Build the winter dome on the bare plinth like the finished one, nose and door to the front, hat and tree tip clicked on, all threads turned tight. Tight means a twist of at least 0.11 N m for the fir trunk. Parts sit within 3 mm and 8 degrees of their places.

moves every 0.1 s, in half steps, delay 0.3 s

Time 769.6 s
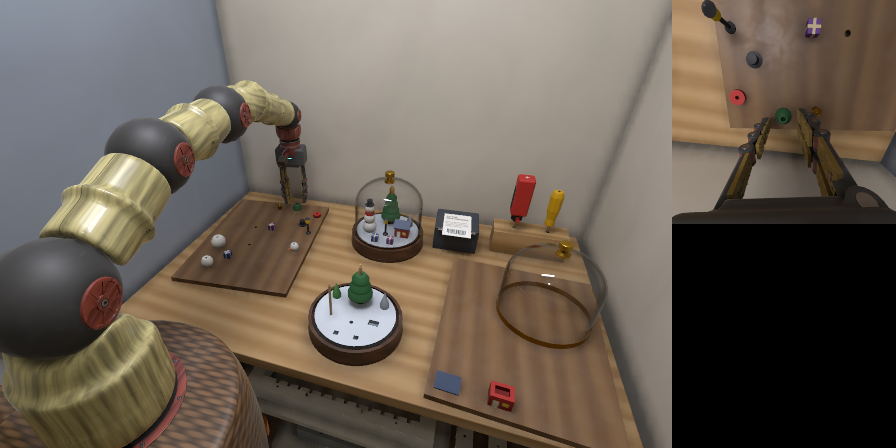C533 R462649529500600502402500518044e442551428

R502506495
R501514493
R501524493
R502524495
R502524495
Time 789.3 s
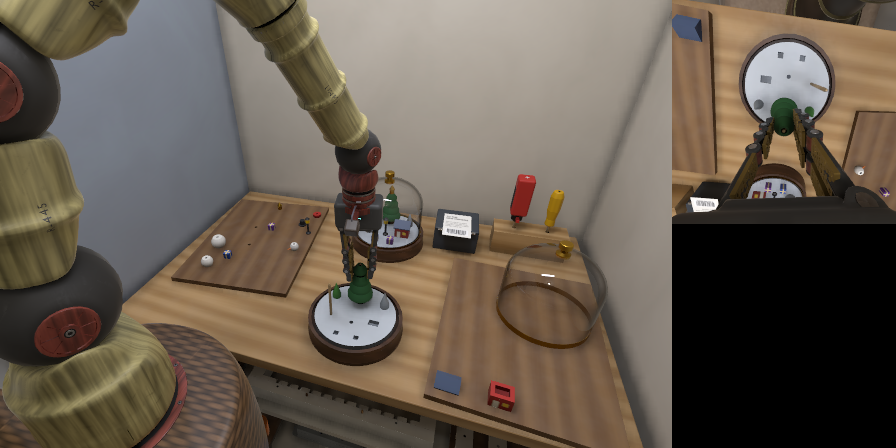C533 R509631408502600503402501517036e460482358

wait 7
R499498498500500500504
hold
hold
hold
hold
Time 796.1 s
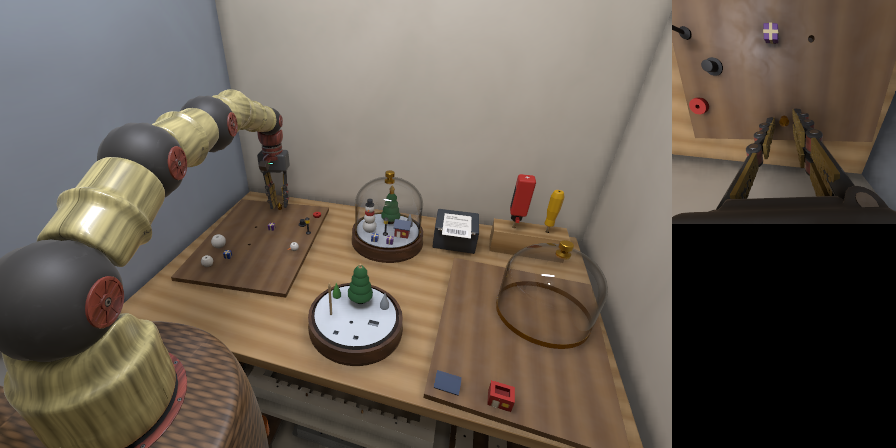C533 R447656530500600499402500518029e434557429

hold
R500498496500500500483
hold
hold
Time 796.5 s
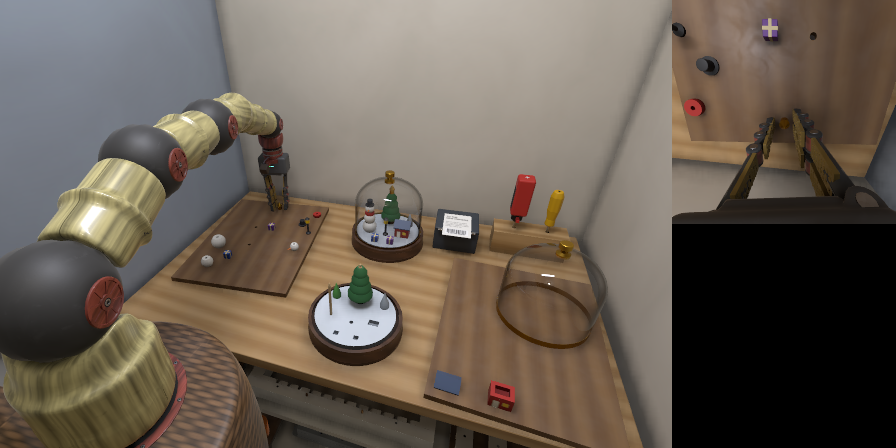C533 R447657530500600500402500518029e434557429

hold
R502498495500500500500
hold
R501496493
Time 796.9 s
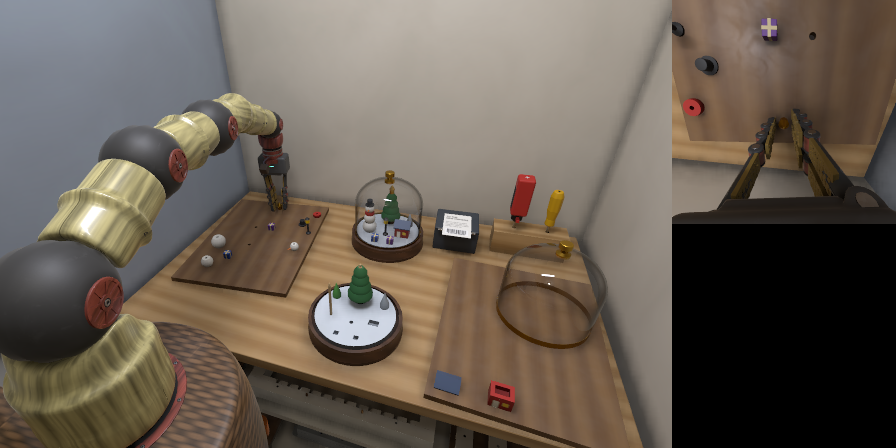C533 R447657530500600500402500517018e434558429

hold
R501496493500500500496
hold
hold
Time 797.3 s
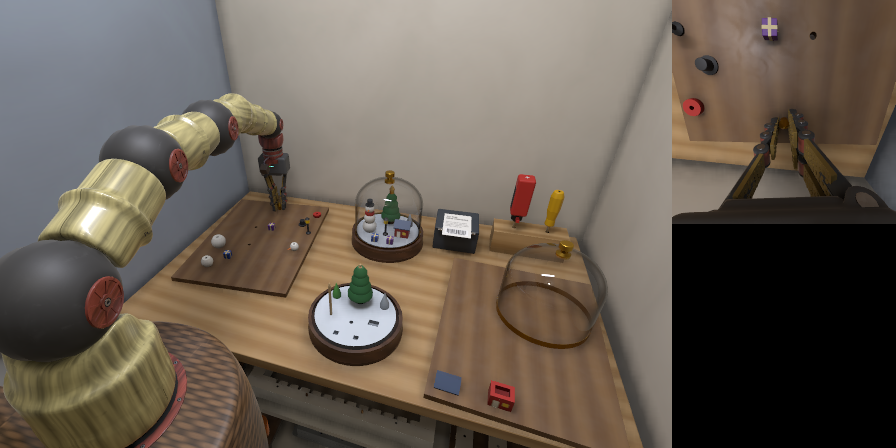C533 R447657530500600499402500517014e435558429

hold
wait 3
R501478493500500500490
R504458489
R513432475
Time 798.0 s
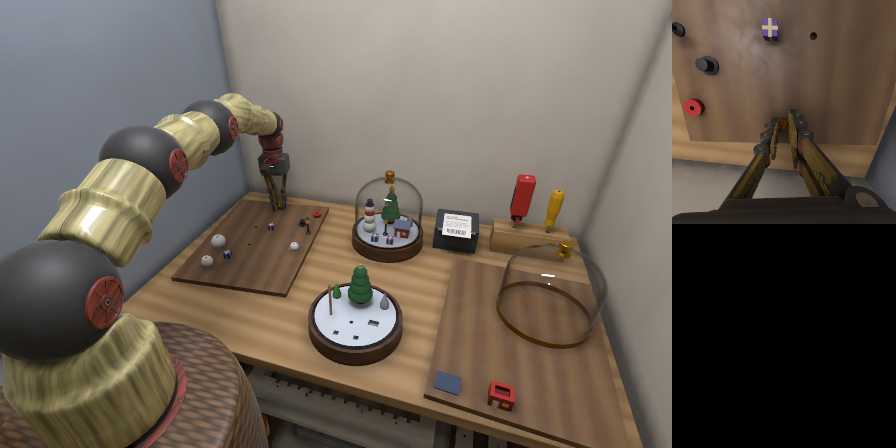C533 R447657530500600499402500517014e435558429

R522422452
R533420432
R542434413
R548454403
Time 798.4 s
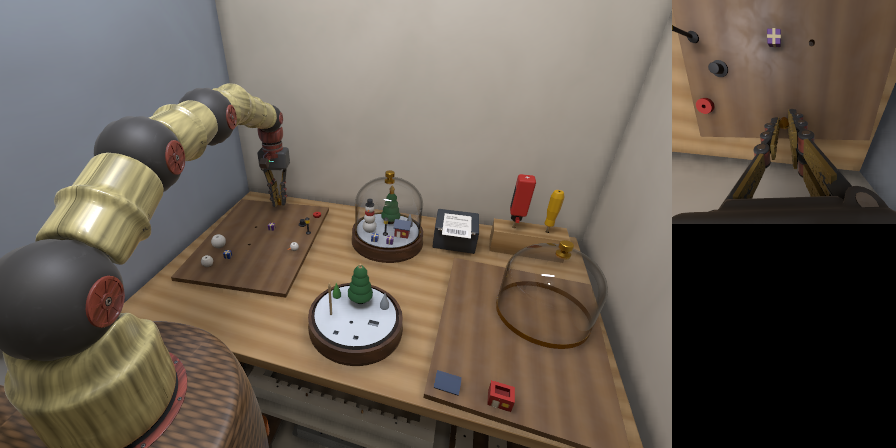C533 R449648527500600500402500517014e436542426

R552464402
R553472399498500501500
R552474397
R551476395
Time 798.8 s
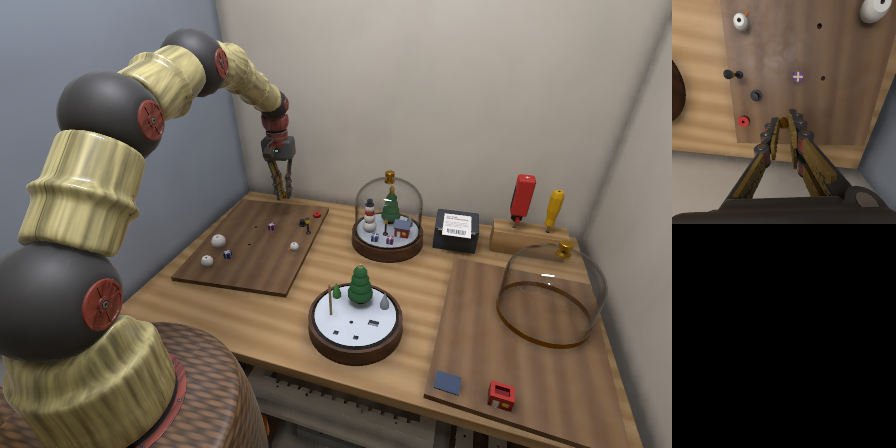C533 R456636511500600501402500517013e439523416

R552476397
R552476397
R552476397
R553476399
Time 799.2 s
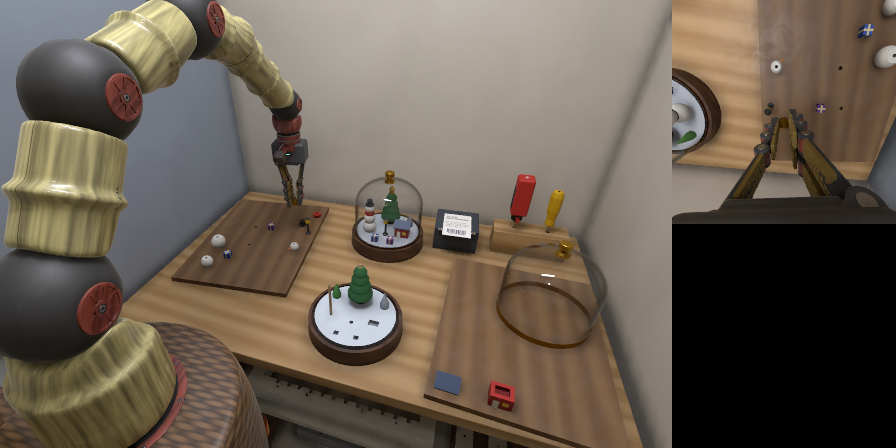C533 R468631487500600501402499517013e445504399

R553478399
R553476399
R552476397
R550476398
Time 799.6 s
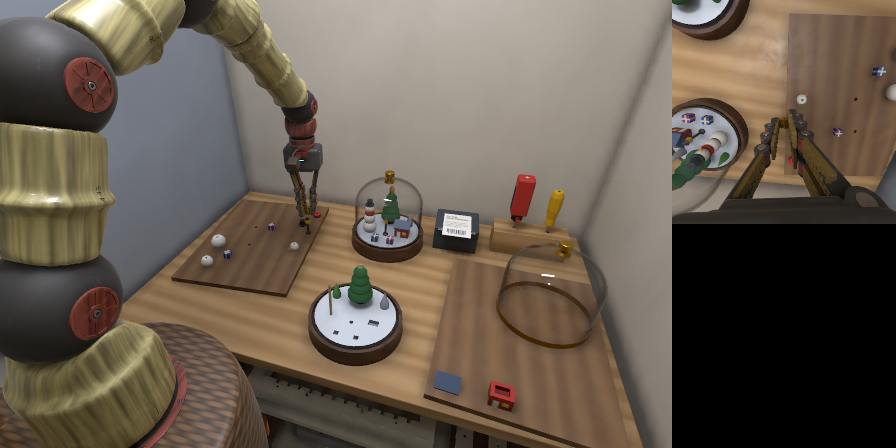C533 R480627466500600501402499517013e449493386

R550478398
R553476399
R553476399
R551476400
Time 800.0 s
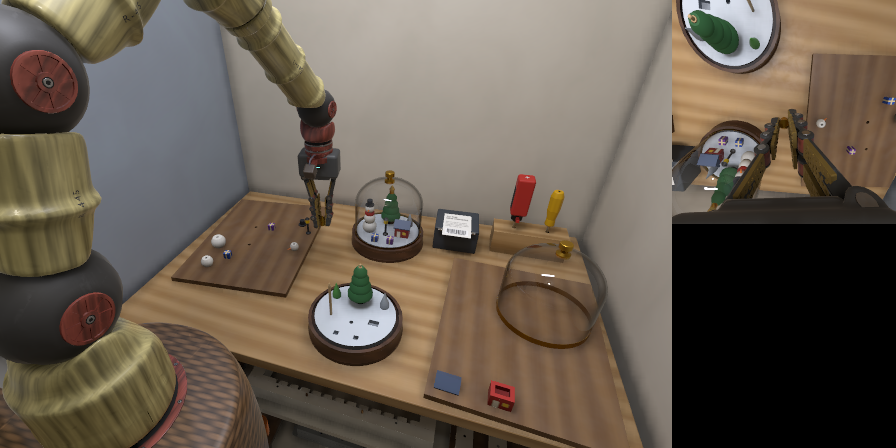C533 R490622444499600501402499517013e452485372

R551478400
R548482403
R544488414
R529504443
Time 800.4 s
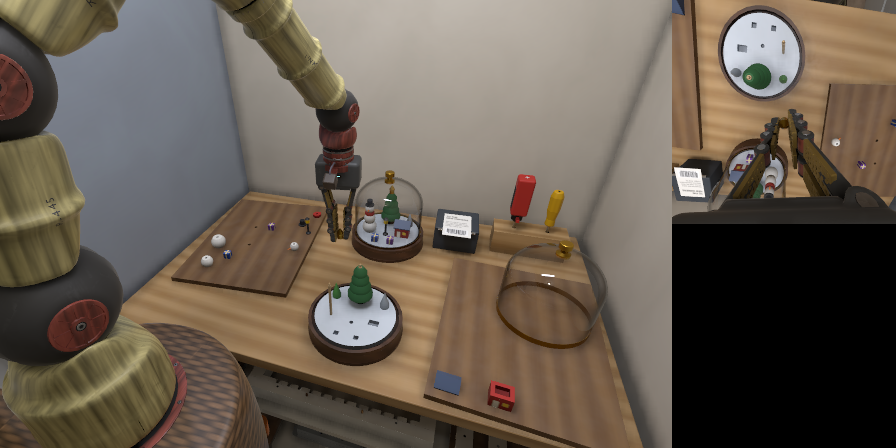C533 R501618423499600501402499517013e453480359

R514522474
R504520494
hold
hold
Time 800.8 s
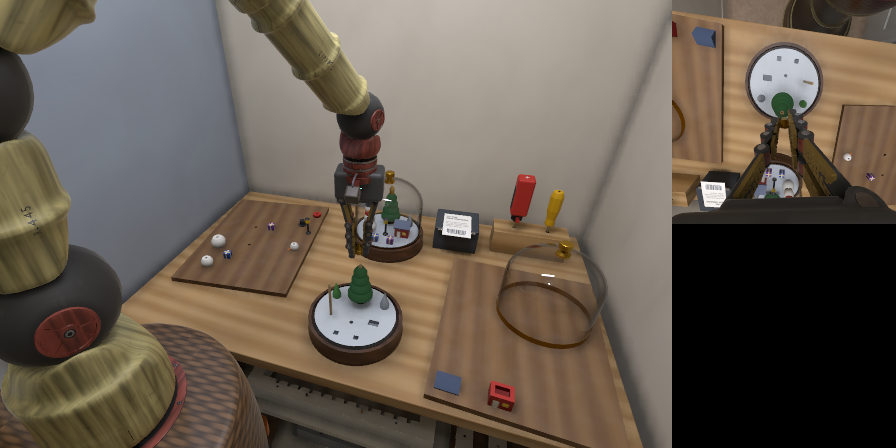C533 R509618407499600500402499518013e456479354

hold
hold
hold
R498498501
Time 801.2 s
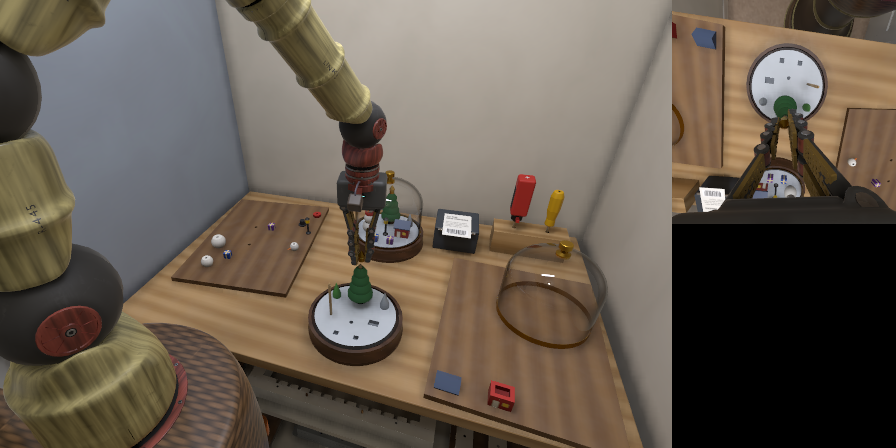C533 R510620408500600500402500517013e456479354

R495498504
hold
hold
R497498499
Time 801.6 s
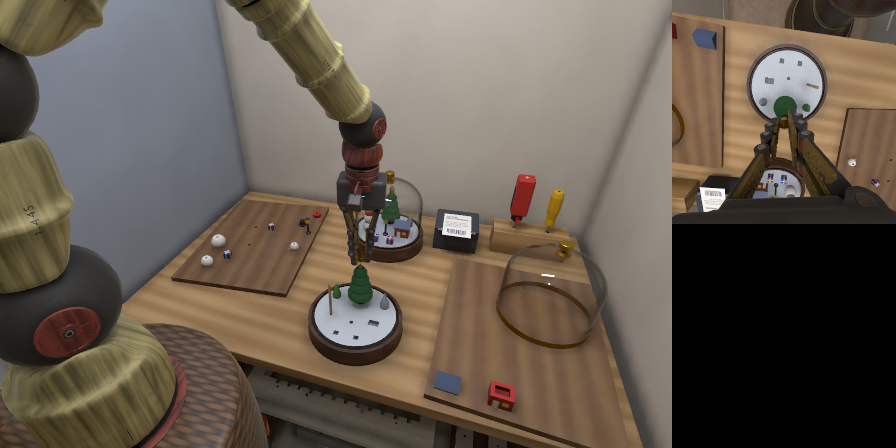C533 R510620408500600500402500517013e456479354

hold
hold
R499496498
hold
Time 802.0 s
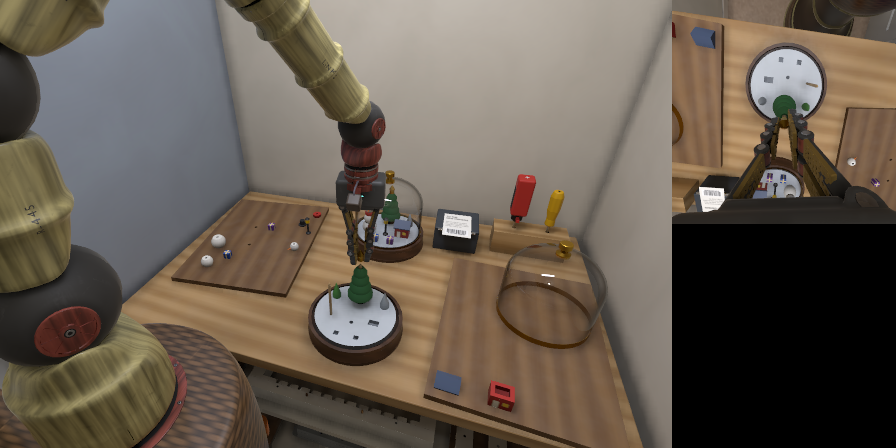C533 R509620408500600500402500517013e456479355

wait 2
R497502499
R497508499
R497512499
R497510499
R497510497
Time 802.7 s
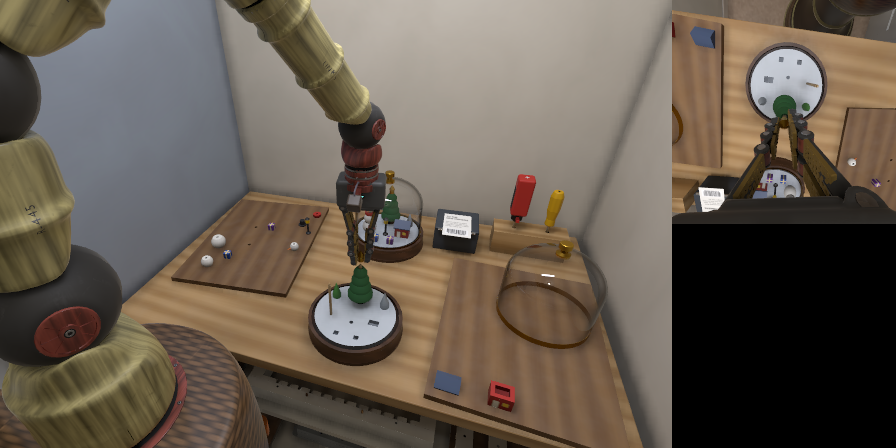C533 R509621408500600500402500517013e457480355

R497508497
R498506496
hold
hold
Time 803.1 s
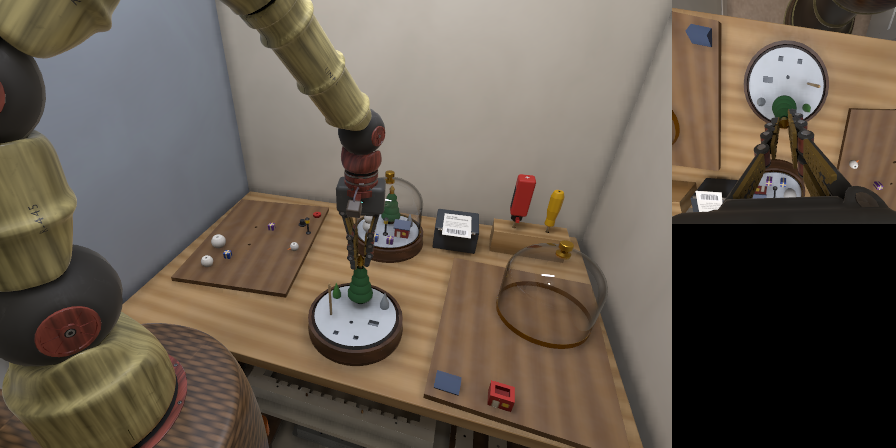C533 R509624408500600500402500517013e457481356

R497508497
R497512497
R497516497
R497520497
